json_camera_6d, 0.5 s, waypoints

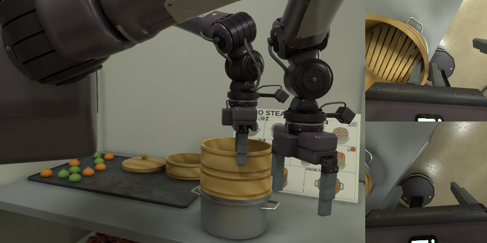R 209 133 599, -2 99 15, 38 14 -91, 110. L 132 84 759, -1 99 15, -4 15 -99, 22. Base. Camera 400, 1 -99 -15
{"right": {"position": [0.209, 0.133, 0.599], "rotation": [0.926, -0.043, 0.375, 0.377, 0.144, -0.915], "gripper": 0.110}, "left": {"position": [0.132, 0.084, 0.759], "rotation": [0.999, 0.019, -0.039, -0.042, 0.150, -0.988], "gripper": 0.022}, "base": [0.000, 0.000, 0.000]}

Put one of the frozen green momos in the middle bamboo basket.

{"right": {"position": [0.209, 0.133, 0.599], "rotation": [0.926, -0.044, 0.375, 0.378, 0.143, -0.915], "gripper": 0.110}, "left": {"position": [0.103, 0.028, 0.791], "rotation": [0.999, 0.023, -0.030, -0.033, 0.148, -0.988], "gripper": 0.051}, "base": [0.000, 0.000, 0.000]}
